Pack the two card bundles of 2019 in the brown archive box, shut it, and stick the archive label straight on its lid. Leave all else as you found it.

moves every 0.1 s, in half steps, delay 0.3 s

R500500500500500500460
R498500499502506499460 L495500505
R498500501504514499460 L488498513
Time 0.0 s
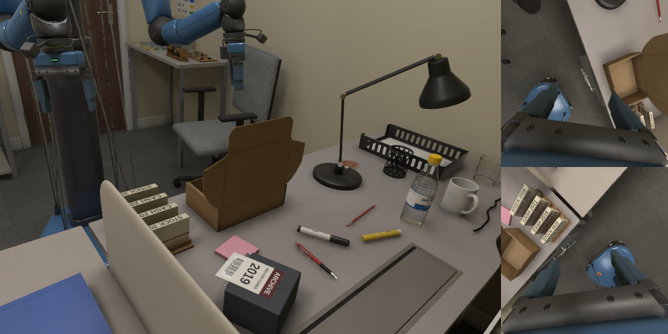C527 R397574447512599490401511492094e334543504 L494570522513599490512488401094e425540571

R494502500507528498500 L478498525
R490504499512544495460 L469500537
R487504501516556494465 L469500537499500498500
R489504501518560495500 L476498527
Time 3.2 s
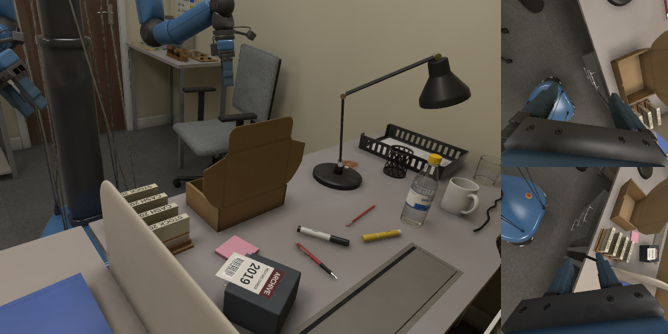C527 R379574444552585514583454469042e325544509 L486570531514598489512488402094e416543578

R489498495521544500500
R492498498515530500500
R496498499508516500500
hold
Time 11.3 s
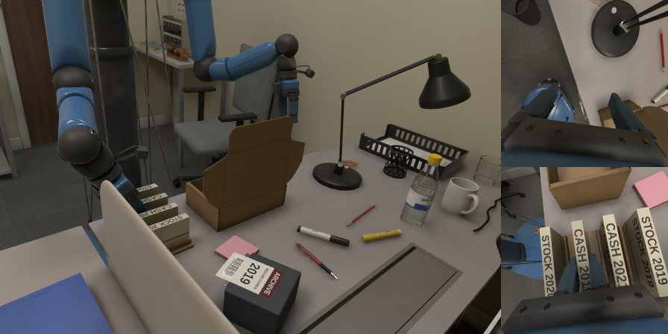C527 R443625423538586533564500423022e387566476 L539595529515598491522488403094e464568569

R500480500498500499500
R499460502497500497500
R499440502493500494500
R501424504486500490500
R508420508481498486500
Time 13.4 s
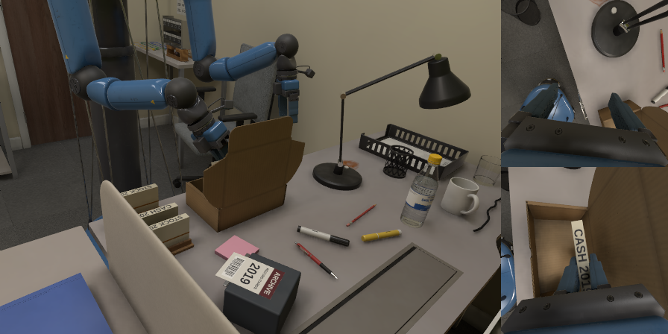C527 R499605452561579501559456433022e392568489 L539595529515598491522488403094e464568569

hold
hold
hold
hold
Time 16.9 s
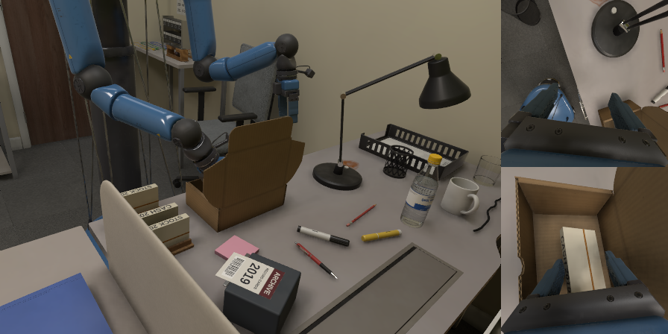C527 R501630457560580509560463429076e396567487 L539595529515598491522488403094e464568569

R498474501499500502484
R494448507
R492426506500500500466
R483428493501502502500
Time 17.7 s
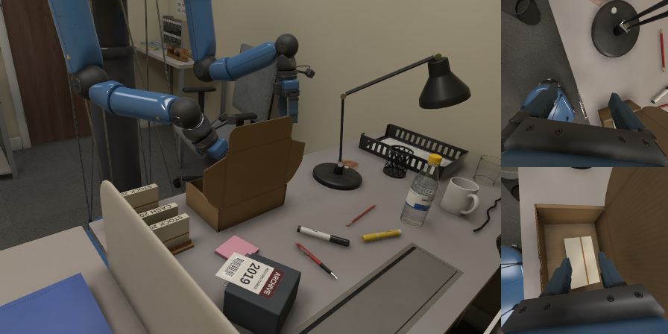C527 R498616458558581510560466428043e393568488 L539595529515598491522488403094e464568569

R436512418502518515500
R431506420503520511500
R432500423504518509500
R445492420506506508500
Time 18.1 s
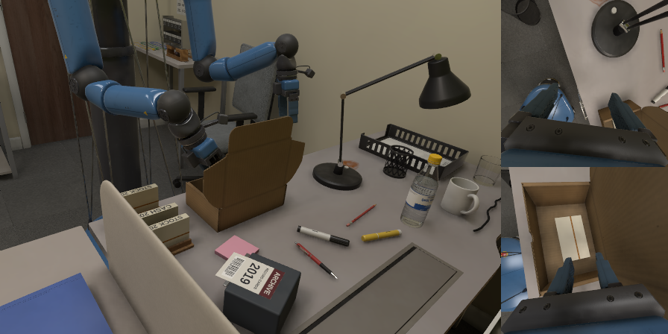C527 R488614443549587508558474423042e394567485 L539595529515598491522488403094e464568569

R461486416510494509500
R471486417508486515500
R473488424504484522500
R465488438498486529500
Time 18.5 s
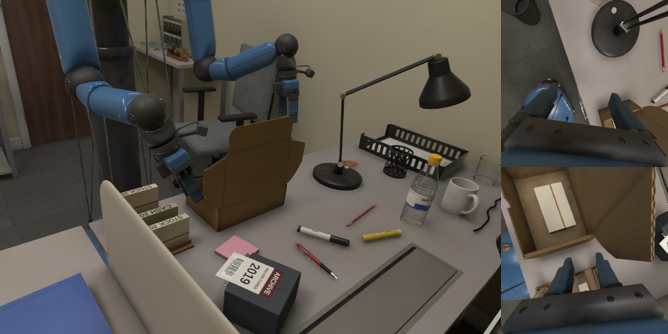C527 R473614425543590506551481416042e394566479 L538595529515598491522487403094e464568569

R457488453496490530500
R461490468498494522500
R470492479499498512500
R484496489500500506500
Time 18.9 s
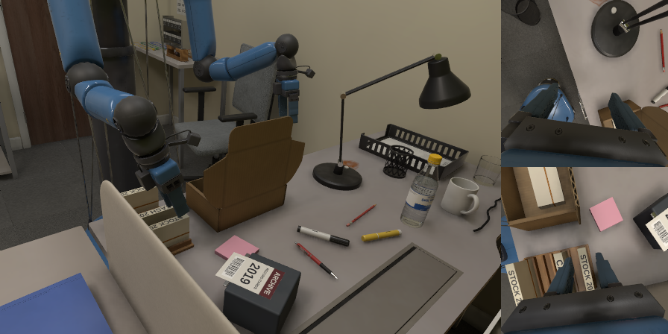C527 R467611408528595514562493422042e402560464 L539595529515598491522488403094e464568569

hold
R500500500
hold
hold
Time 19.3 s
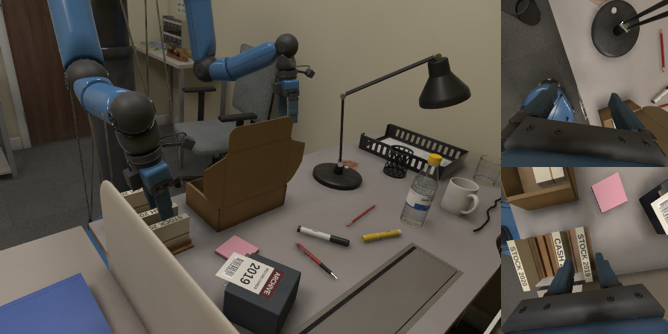C527 R460610403516598514564500423042e404558460 L539595529515598491522488403094e464568569

hold
R500508500
R500522500
R498538499500498500500
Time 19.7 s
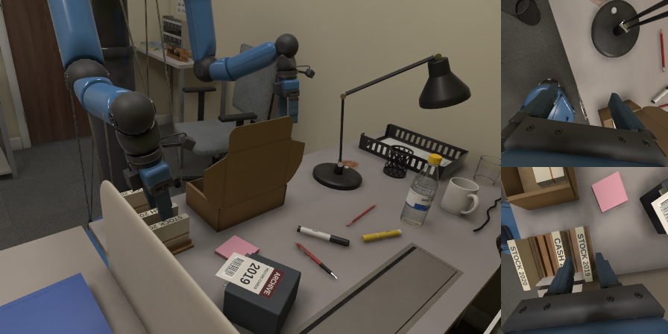C527 R460610403516598514564500423042e404557460 L539595529515598491522488403094e464568569

R498550501
R499552502
R500546500
R500530500
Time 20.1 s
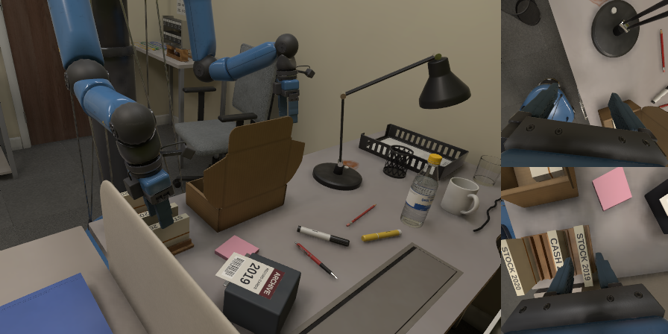C527 R460616403516598514565500424042e404558460 L539595529515598491522488403094e464568569

R500516500
R500506500
hold
hold
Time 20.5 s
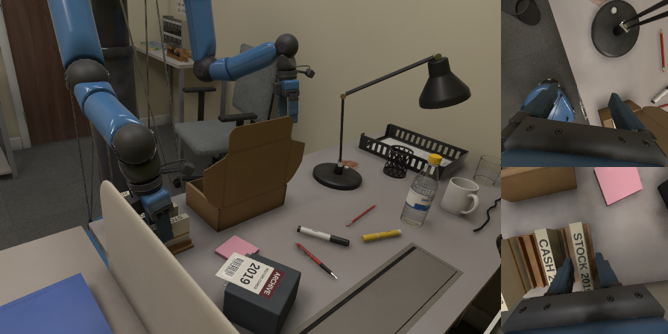C527 R460625403516598514565500424042e404557460 L539595529515598491522488403094e464568569

R500498500498500499460
R500500500498500499460
R500500500500500500460
hold
R498500499500500500467
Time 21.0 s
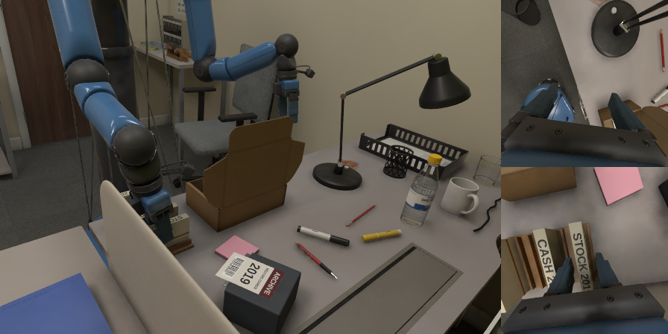C527 R460625403516598513565500424042e404557460 L539595529515598491522488403094e464568569

hold
hold
hold
hold
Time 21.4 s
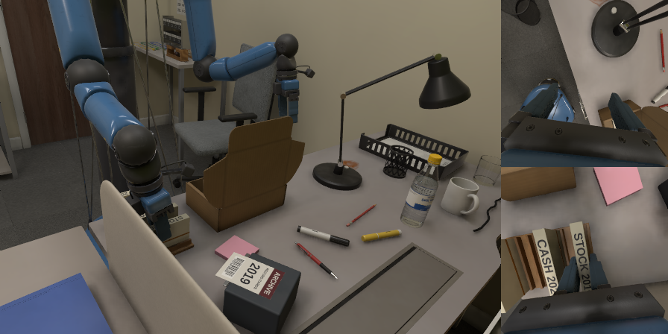C527 R460625403516598513565500424022e404557460 L539595529515598491522488403094e464568569

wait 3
R499492502
R499480502
R500456500497500497500
R499436502493500494500
R500420508488500490500
R503412518485500487500
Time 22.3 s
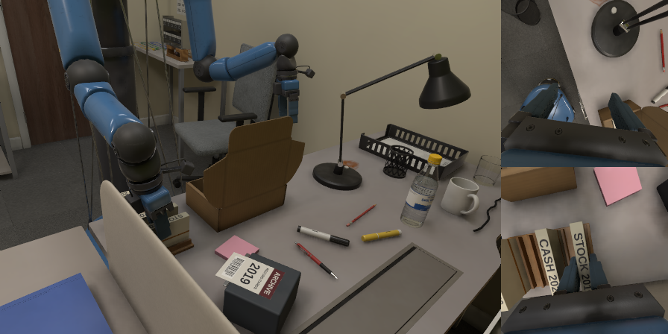C527 R460623403516598513565500424022e404558460 L539595529515598491522488403094e464568569

R514422537486498490500
R528438558493498496500
R540454571496498501500
R551468579
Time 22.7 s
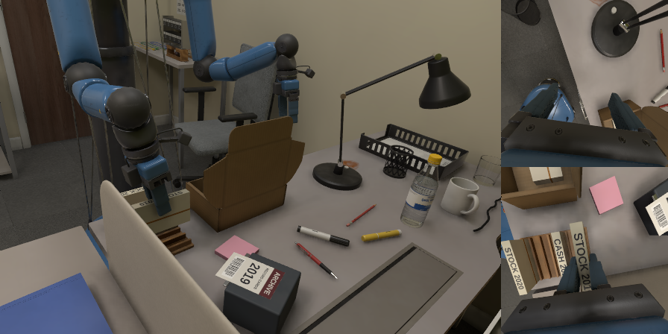C527 R460607405523597504564488424022e400561466 L539595529515598491522488403094e464568569

R560480581495500496500
R565490578491500493500
R568502575489500489500
R569512571487500486500
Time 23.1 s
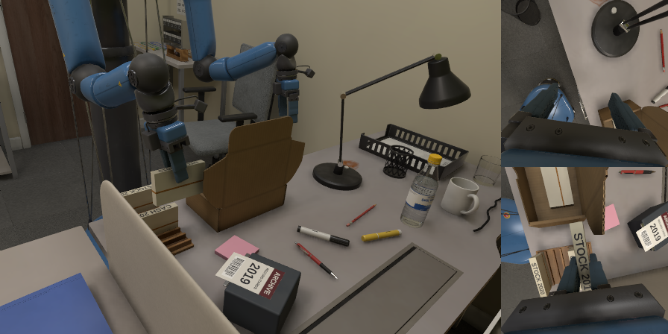C527 R468596420524597500565484426022e400563474 L539595529515598491522488403094e464568569

R569522571486500484500
R572526568484500483500
R569528565486502484500
R562528559488502484500
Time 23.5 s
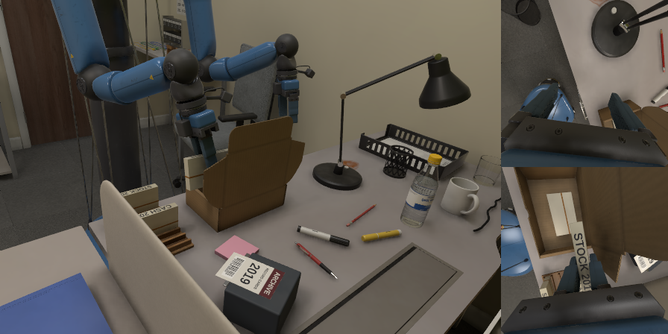C527 R483596437531595491563473427022e401565482 L539595529515598491522488403094e464568569

R546522544489500487500
R530512527493498490500
R513506512
hold
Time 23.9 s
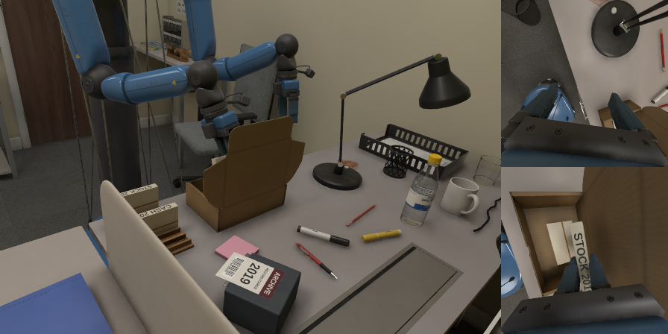C527 R499603451542589481558458431022e400566488 L539595529515598491522488403094e464568569

hold
R500498500
R500500500
R500510500499500498500
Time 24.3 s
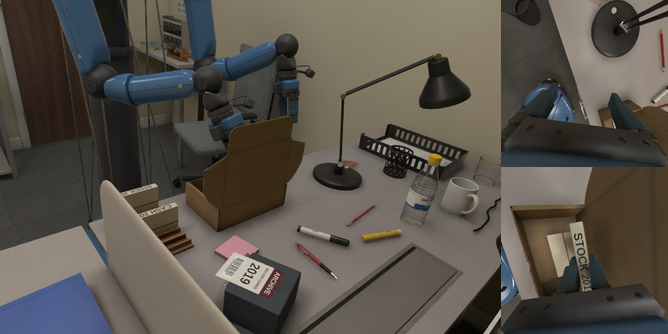C527 R503605455546586478557453433022e400566490 L539595529515598491522488403094e464568569

R501526498495500495500
R501548498492500492500
R501562498491498489500
R501558498494498492500
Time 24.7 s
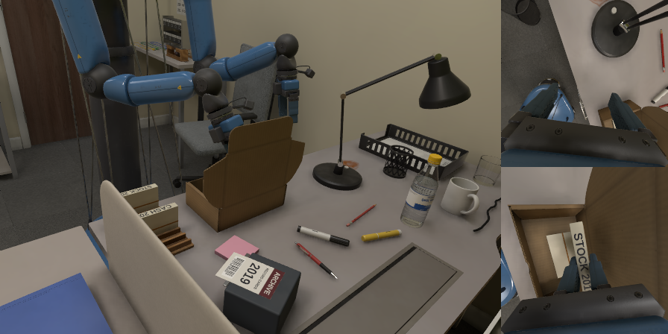C527 R503606455547586478556452433022e399566490 L539595529515598491522488403094e464568569

R501544498497500495500
R501528498499500498500
R501516498498500499532
hold
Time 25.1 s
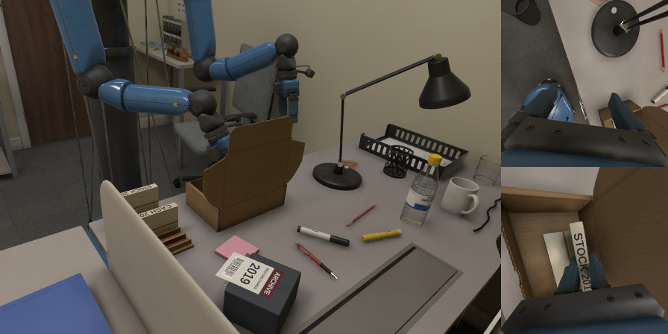C527 R503619454552581474554445436022e396567491 L539595529515598491522488403094e464568569

hold
hold
hold
hold
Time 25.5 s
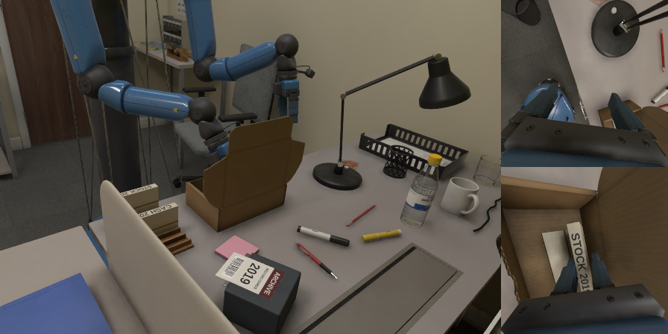C527 R503622454552581473553444437036e396567491 L539595529515598491522488403094e464568569

hold
R498504501503500503500
R496508505509500507522
R493512509514500510500
R490516512517498513500
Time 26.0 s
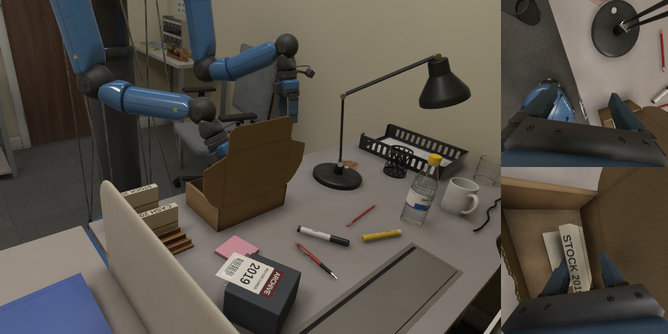C527 R503622454552581473553444437054e396567491 L539595529515598491522488403094e464568569

R487518515518500516500
R485516517518500516500
R488510513515500513500
R493506509510500509500
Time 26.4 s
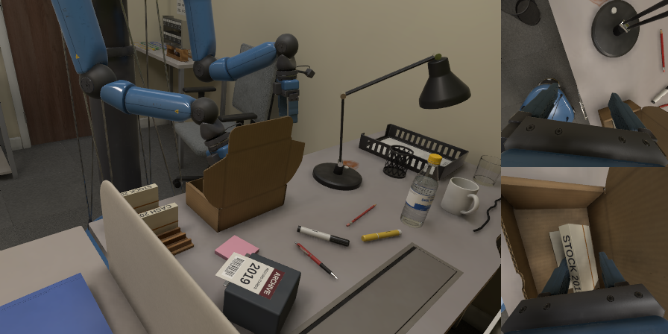C527 R502625456546587481557454432054e398567490 L539595529515598491522488403094e464568569

R496502505505500505500
hold
hold
R500488500 L500498494498498501460
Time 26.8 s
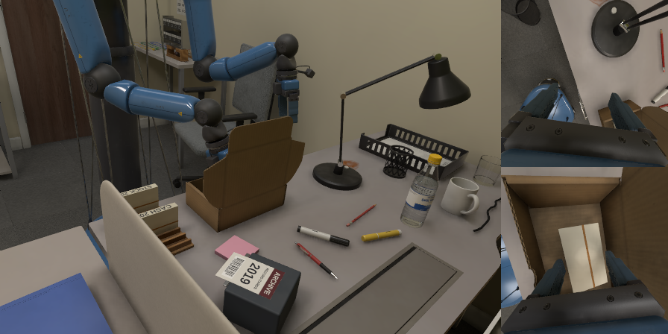C527 R499628459538592491561468428076e402566488 L539595529515598491522488403094e464568569

R498474501500500500484 L500498485498496501460
R494450507500498500500 L499496475495494503460
R492428506500494500474 L497494466493490504500
R490430499496482501500 L497492460492490506467
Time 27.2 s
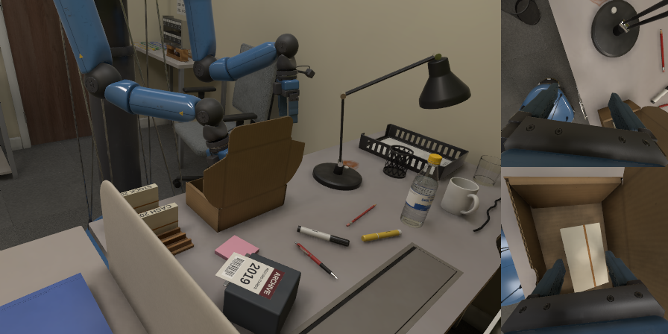C527 R499626459537593491561469427076e402566488 L539595528515598490523487404094e464568568

R493446488492468500500 L497492458492490508500
R496462476488454499500 L497494458492488508500
R497474468485444500500 L497494458492488506500
R496480463482440499500 L497492458492488506500
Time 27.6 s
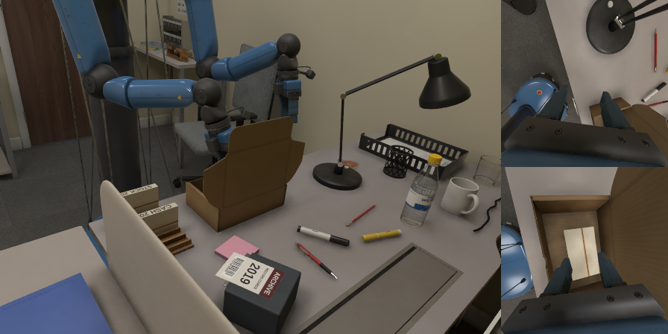C527 R498613460537592493566468432050e400566489 L538594521513598487529483406054e467567566

R495478465481440495500 L497490458492488508500
R492476469481442493500 L497490460492490508500
R488474470479442492500 L497490460492490508500
R488474470477440492500 L497490460493488509500
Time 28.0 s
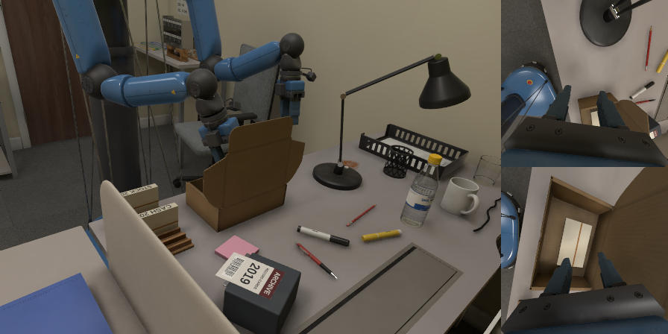C527 R497606453540592498586461468050e401566486 L538593512509598482539480410050e471566563

R485474471478442490500 L495490457493488509500
R480472474476442489500 L495490457493490509500
R478472475476442489500 L497488460493490510500
R477470477479442488500 L497488460495488511500
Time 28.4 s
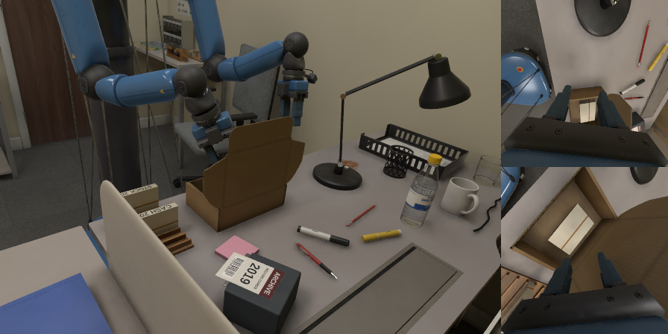C527 R494601446545589504588455515050e400565483 L537591503504597477548478415050e475564559

R475468478477442487500 L497488460495488511500
R473468478477444487500 L499488460495490511500
R473470478477444487500 L499488460495490511500
R475474477473444486500 L497488458495490511500
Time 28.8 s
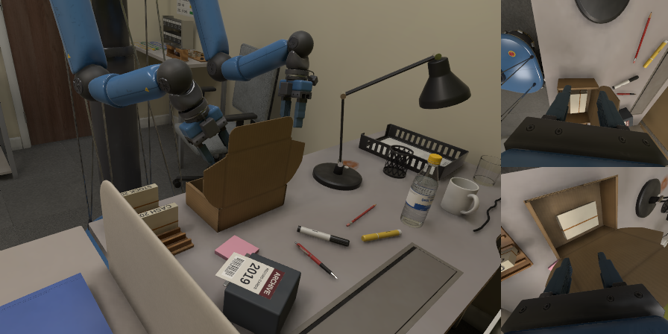C527 R490594441551586510567454558050e399565481 L536588493499596473557478421050e478562554

R478478475471446484500 L499488458492490512500
R483480472470448481500 L501488461492490512500
R487484471470448481500 L501488461494490513500
R492490471468448481500 L501488459494490513500
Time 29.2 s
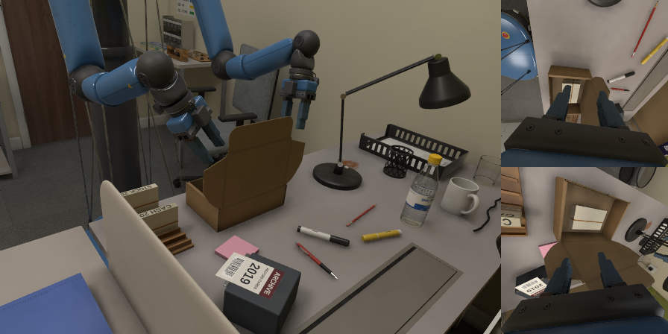C527 R484588435554583517530463588050e397565478 L536586484493595469565481427050e483559550

R497494468466450480500 L501490459495490511500
R499498466468454481500 L501488461495490511500
R501500467470458481500 L500488463495492511500
R501500475477468485500 L499492473496494507500
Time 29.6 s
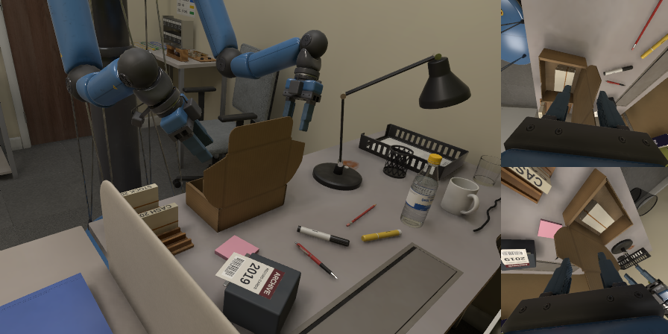C527 R481584429558579521487484598050e397564474 L536583475486592463573484433050e487556545

R500500485486480490500 L500494484496496505500
R500500494493490496500
L500498500
hold
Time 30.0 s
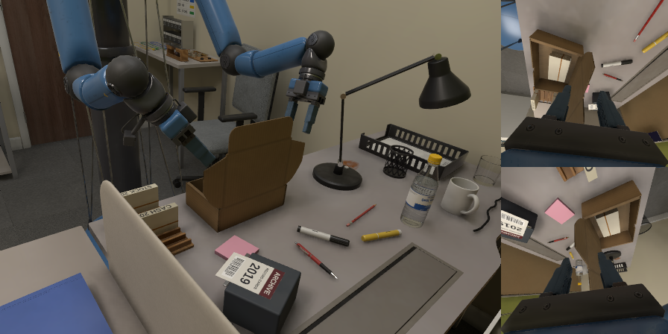C527 R481584422562575523457508590050e398563470 L536581467482590459578488438050e490553541

hold
hold
hold
hold
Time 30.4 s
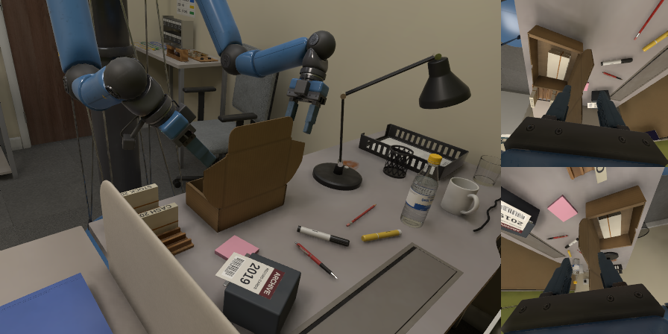C527 R481584421562575523453512588050e398563469 L536581466481589458578488439050e490552541

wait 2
R499512502502500501500 L498504501503500503500
R499528502505500504500 L499512502507500506482
R499552502510502507500 L501524502510500509500
R501568504512502510482 L501532502512500510500
R499570504508500508500 L502538501509500507500
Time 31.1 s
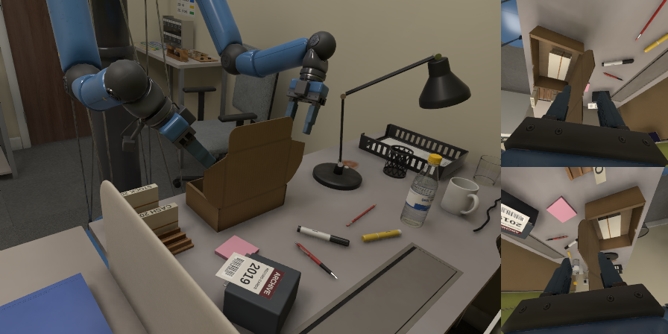C527 R481587422562575524453510588050e398563469 L536582466479589460578491439050e490552541

R499562502505500505500 L500540500505500504500
R499544502 L499530502
R498526501 L499518502
R498512501
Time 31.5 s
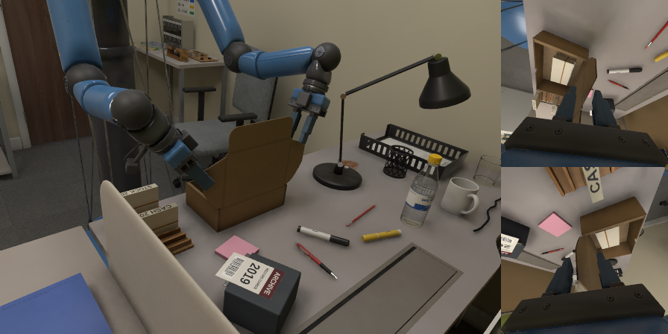C527 R481601422557576529453501588038e399562469 L536589466474591466579500438032e493550539

hold
hold
R500500500500500500468 L498500499500500500468
hold
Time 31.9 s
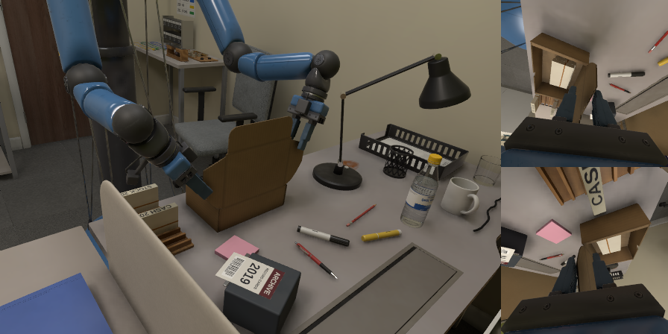C527 R481606422557576530453500589032e399562469 L536593467474591467579500438032e493550539

R500498500
hold
hold
hold
R500500500500502500500
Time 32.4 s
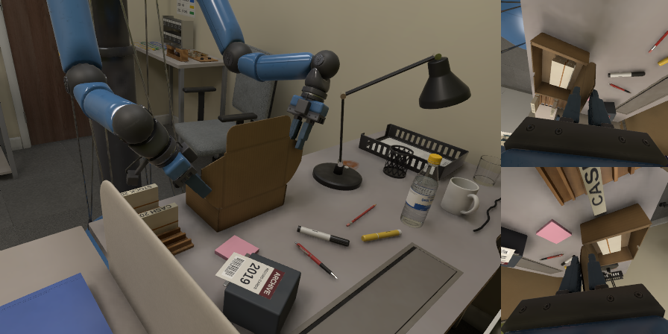C527 R481606422557577530454500589010e399562469 L536593466474591467579500438012e492550539

R499500502500506500500 L499498502500496500500
R499498504500512500500 L499498502500488500500
R495500509500522500500 L497498503500478500500
R494500513500530500500 L493498504500468500500
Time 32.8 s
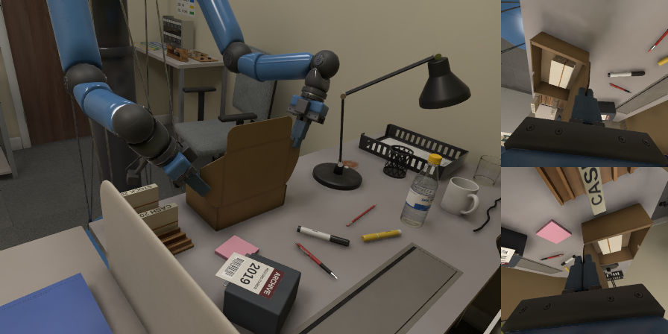C527 R481606422557577529454500589006e399562469 L536593466474591467579500438002e492550539

R494498515500534500500 L493498504500464500500
R496498515500536500500 L493500504500464500500
R498500516498536499500 L491500504500462500500
R500500515498536499500 L491500504500462500500
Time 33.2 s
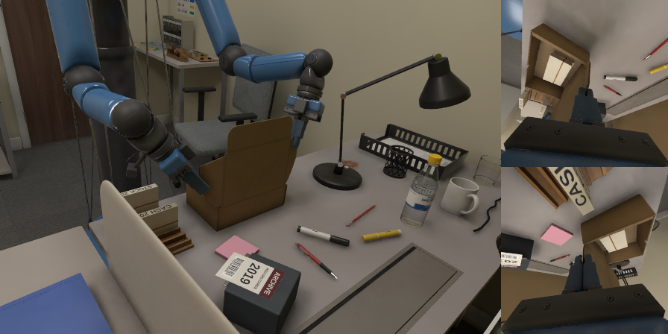C527 R480606424562577519472500596006e395565475 L535593467481591462589500454002e489553541

R501500517499536498500 L489500501500464500500
R501500517499536498500 L489500501498464499500
R501500517499536498500 L487500503496464499500
R503500518497536497500 L487500501496464499500
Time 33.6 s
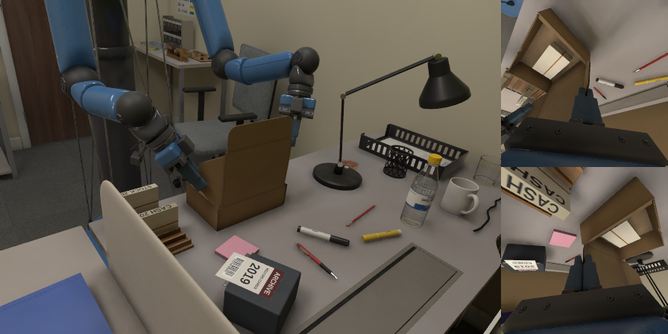C527 R480606428564576500500500600006e388568485 L534593468493590458598499481002e482558546

R503500518497536497500 L487500501496464499500
R504502516497536495500 L487502503494464498500
R506504516496536493500 L487502503492466498500
R506502516496536493500 L485502502492466498500
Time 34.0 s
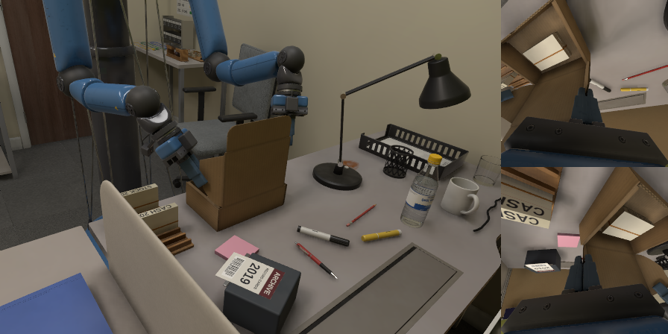C527 R480606431563575480528502596006e382569493 L532593468506590456599498510002e476562550

R505504518496534493500 L485502502492466498500
R506504516496534493500 L485502502490466497500
R506506516494536490500 L485504502488464497500
R506506514494534490500 L484504504487466496500
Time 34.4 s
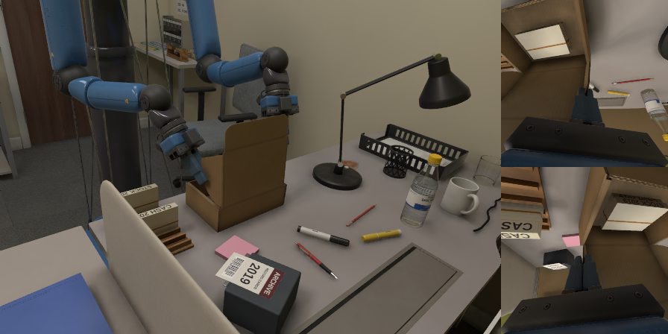C527 R481607435559571461553502584006e377569497 L529594469520587455593497537002e469565554

R504508514493530488500 L483506508485472494500
R501510513488524484500 L483510510482476491500
R496514513483516481500 L481514515477484487500
R494518513477508477500 L480518521474494482500
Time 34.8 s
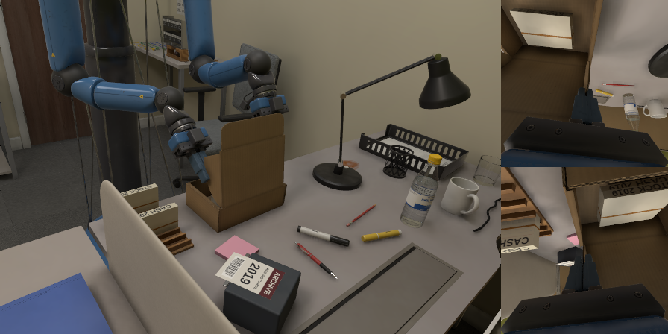C527 R482608438551564443574501568006e376569497 L526594470535582455580499560002e462567559

R493520510473502478500 L479522523473500478500
R492520508472498480500 L481522524475502478500
R492518506474492482500 L483522522479508478500
R493516502477490487500 L489520518485512479500
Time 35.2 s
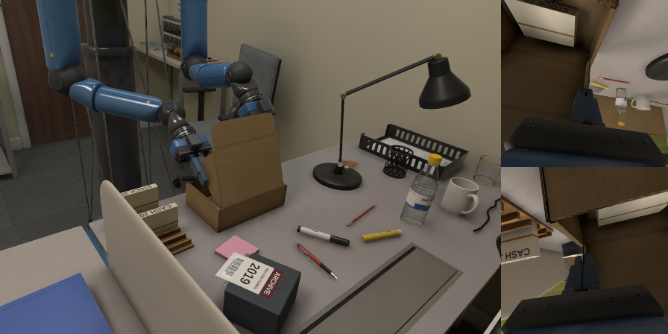C527 R481612441554546429580498560006e373569497 L522597474549567445574502568002e453569572

R494510500483490493500 L492514512490510485500
R494504498488492499500 L496508507496508491528
L499504504
hold
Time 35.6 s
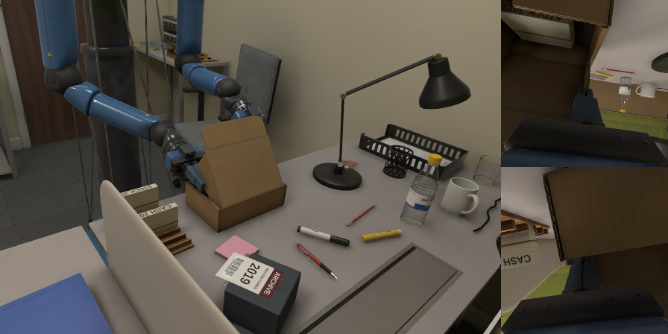C527 R480616442563525426576501565006e371569497 L519602478555549433578499563002e445568585

R500500500500500500500 L499500502500500500500
hold
L500500500
hold
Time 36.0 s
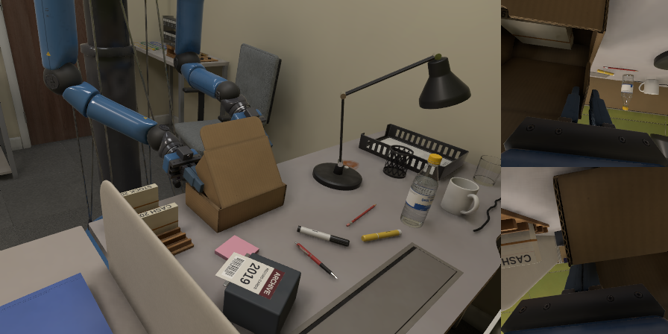C527 R479616442565523427574503567006e370569498 L519602479555547431579497561029e444568587

hold
L491492510
L483482522501500498520
L480464540505502495500
L483444553513504491500
L495430548521508483500
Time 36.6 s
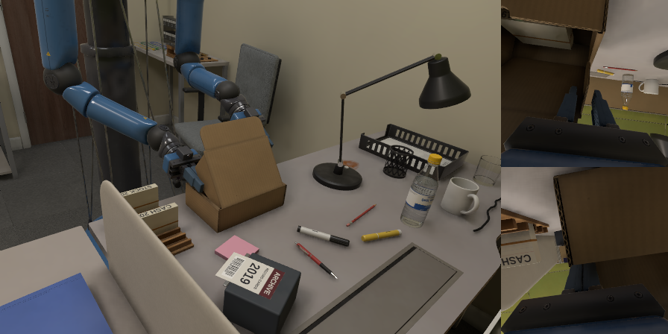C527 R479616442565523427574503567006e370569498 L518602480555547431579497561030e443568588

L507424535531512478500
L510430515536518477500
L509440498537524479500
L505452483538528482500
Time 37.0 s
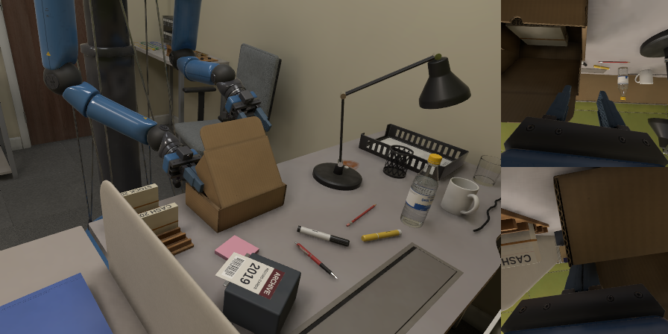C527 R479616442565523427574503567006e370569498 L515590490556549433581485557050e438566595

L499462473540528484500
L497470466539530486500
L492474460536532489500
L488482455536534491500
